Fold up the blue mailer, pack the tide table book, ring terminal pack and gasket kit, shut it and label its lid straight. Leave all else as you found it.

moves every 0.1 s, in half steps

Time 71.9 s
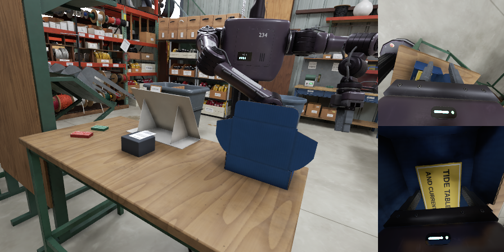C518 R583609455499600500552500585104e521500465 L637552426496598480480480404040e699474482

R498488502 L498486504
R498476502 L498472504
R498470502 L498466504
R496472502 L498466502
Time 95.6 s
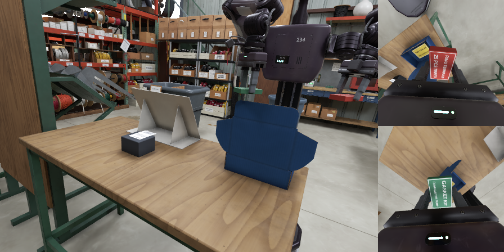C518 R556525441500600500474500596054e547440516 L644525439472595487540500408054e733465460

B497508503
hold
hold
hold
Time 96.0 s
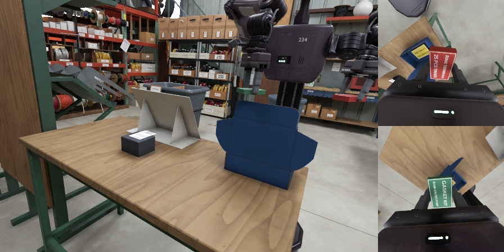C518 R557525440500600500473500596054e549440515 L645525439472595487541500409054e736466460

hold
hold
hold
hold
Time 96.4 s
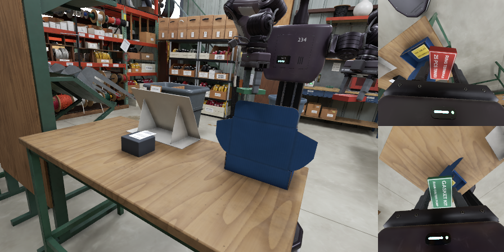C518 R557525440500600500473500596054e549440515 L645525439472595487541500409054e736466460

hold
hold
hold
L465536511500490500500
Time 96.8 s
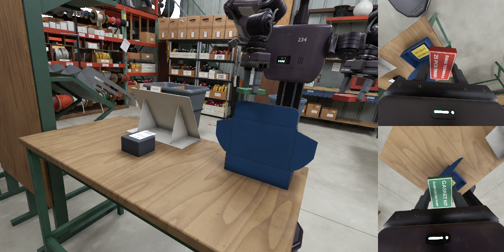C518 R557525440500600500473500596054e549440515 L644526439472595486542499409054e736466460

L431574518500478500500
L417588520500474500500
L415588520500474500500
L416588522500474502500e380506441
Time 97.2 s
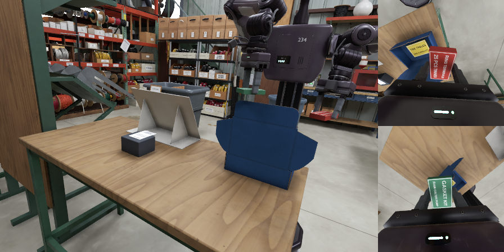C518 R557525440500600500473500596054e549440515 L629543442475595483556500417054e718464446

L420586524498474502500e377514451
R503496506 L422586523498474502500e372530462
L420588524500474502500e369542472
L420588522500474500500
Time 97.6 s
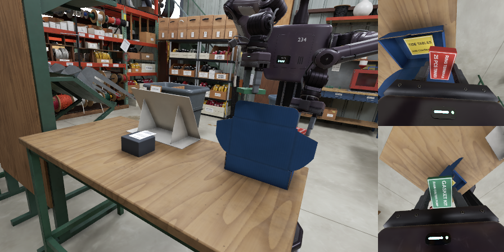C518 R557525440500600500473500596054e549440515 L609565446479595477573500432054e690469438

L419586520500474500500
L423582519500476502500
L431572518500478502500
L455546514498484500500e435534516
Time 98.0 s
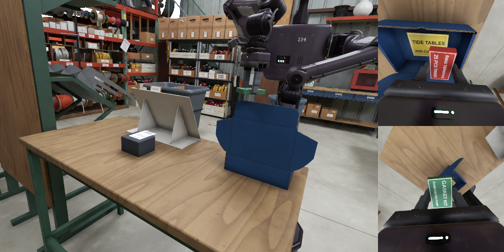C518 R557525440500600500473500596054e549440515 L593582449484595475584500445054e667482439

L479520510e467516509
L494506505500498502500e488506505
hold
hold
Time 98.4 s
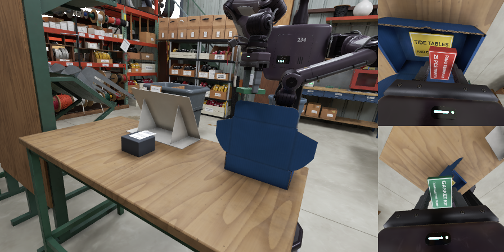C518 R557525440500600500473500596054e549440515 L592584450484595474585500447054e663484440

hold
R500500504
hold
L500516502e498520504
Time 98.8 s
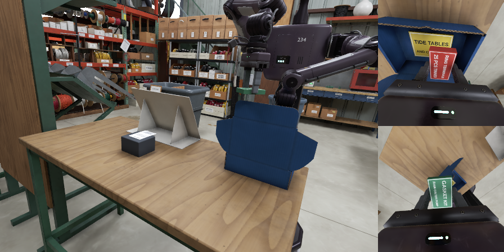C518 R557525440500600500473500596054e549440515 L591584450483595474585500447054e663484440

L498548498e501546508
L498570496500498500500e497556512
L500576498e493552515
L502566500e499552516
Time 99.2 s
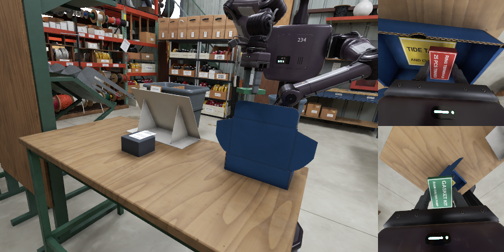C518 R557525440500600500473500596054e549440515 L591600449484595474585500448054e663494443

L502544504e503542514
L502524504498500500510
hold
hold
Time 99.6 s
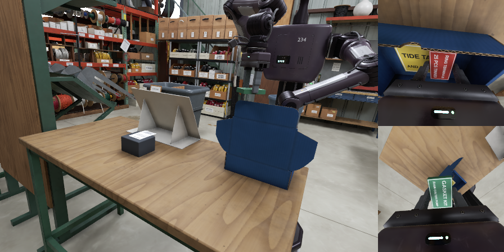C518 R557525440500600500473500596054e549440515 L591604449484595473585500448064e663500444

hold
hold
hold
hold
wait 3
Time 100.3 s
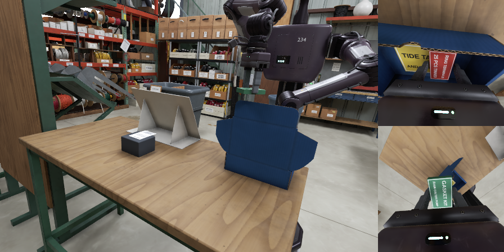C518 R557525440500600500473500596054e549440515 L591604449484595473585500448064e663500444

hold
hold
R536496539500514500500e484490518 L502454502
R569500574500530500500e469480537 L504410502500502500500
R574524582500540500500e465500529 L516398499500512498500
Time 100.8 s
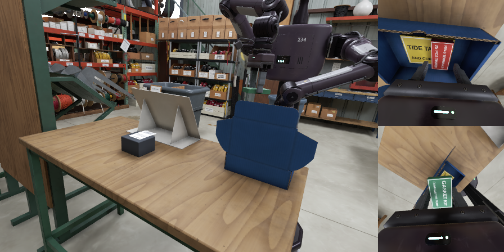C518 R566526450500600499488500599054e545437520 L592592449484595474584500446064e665495442

R561560569500544500500e469530507 L534412497497526492500
R538592541500540500500 L559440488495548486500
R518610516500536498500 L581468480494564482500
R509616507500534498500 L590480478494572480500
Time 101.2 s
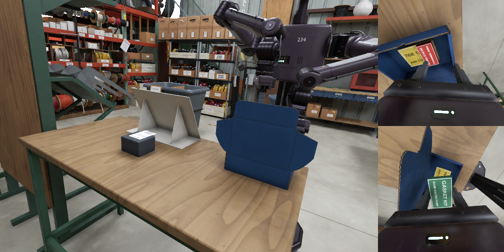C518 R573547458500600500518500598054e539447519 L606581446484596477557490418064e678484438

R507616505500534500500 L591480482494574480500e586458494
R507614509500534500500 L593478485492574481500e584454500
R505614512498532500500 L593478487492572481500
R505614512498532500500 L591478486492572481500
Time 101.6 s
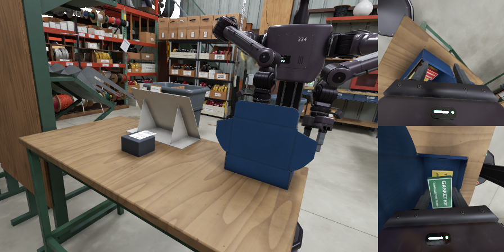C518 R574573459500600500542500591054e539464514 L627577442486597480503480402064e698475438

R503608510498530500500 L591480484492572481500
R502564504498518500500 L585482482494570482500
R500520504 L575484487494562482500
L552488493495542488500
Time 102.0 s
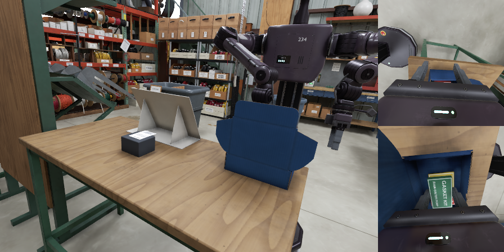C518 R575585459500600500552500585054e540475512 L644573438488598482454479414064e717471445

R498498504500500500500 L524494500497520494500e523510510
L506496499e506510503
L500498500500502498500
hold
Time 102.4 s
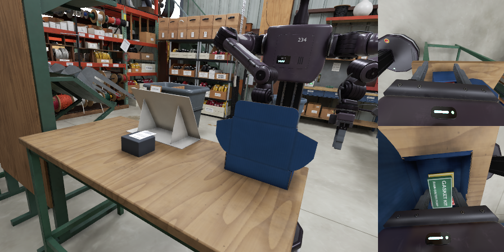C518 R575585459500600500553500585054e540475512 L646573438489598483449479417064e720472447

hold
R500496504
hold
hold
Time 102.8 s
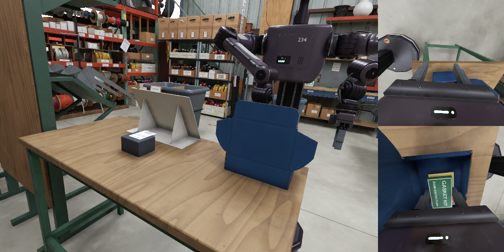C518 R575584459500600500552500585054e540475512 L646573438489598482449479417064e720472447

L498498504
hold
hold
hold
R500532504 L500498504
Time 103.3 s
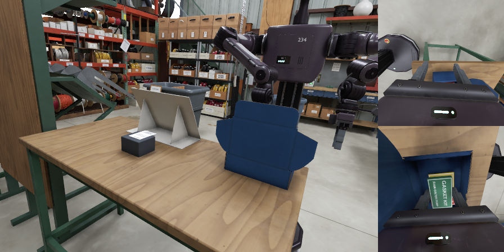C518 R575585459500600500553500585054e540475512 L646573438489598482449479417064e720472447

R500566504
R500580504
R500572502
R500554504e521536490
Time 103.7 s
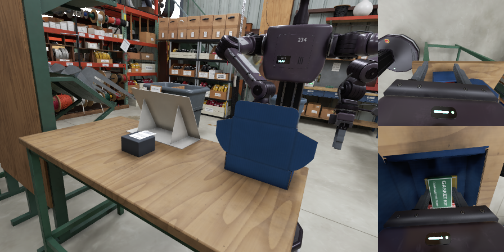C518 R575598459500600500552500585054e544485510 L646573438489598482449479417064e720472447

R500534504498500500510e517522490
R498516504 L500498504
hold
hold
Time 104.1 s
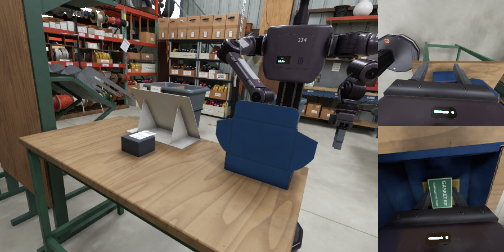C518 R575605459500600500553500585054e546488509 L646572438489598482449479417064e720472447

hold
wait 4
R500498502
hold
R500498502
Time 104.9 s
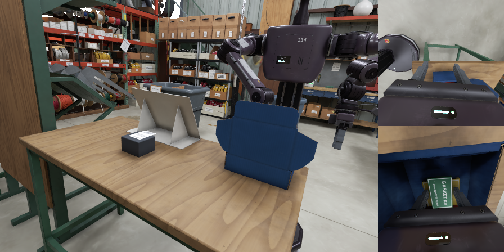C518 R575605459500600500553500585064e546488509 L646573438489598482449479417064e720472447

hold
R498498502
hold
R498490502 L498490502500500500472
R500454502 L490454497506500499500
R498414504500500500472 L477416490510500499500
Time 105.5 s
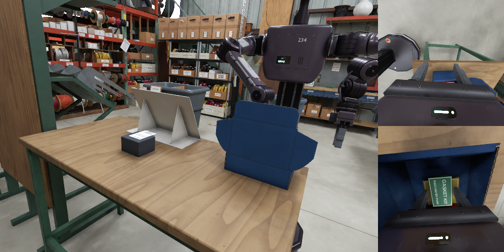C518 R575601459500600500552500585064e544485510 L645569437489598484449481416064e720471447

R493394513 L460406480514500501500e471462489
R488396523 L445418471516502499500e450460479
R476404542500500498500 L428442459516502499500e427468471
R466410561500500496500 L415468452516500499500e409480468
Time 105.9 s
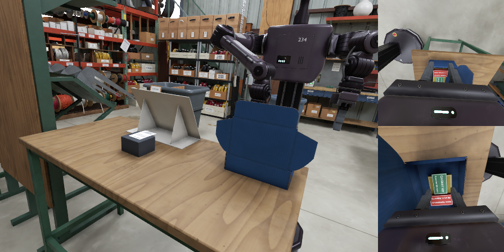C518 R572579464500600499552501585041e535471517 L634552430489599496448491415036e711463443

R462412568499500494500e443442574 L411488448514500499500e399490471
R460412572e449444579 L409496446512502501500e393496478
R462410572500500496500e456452584 L411502446512502501500
R464412572500500496500e460458592 L419508451512500501500
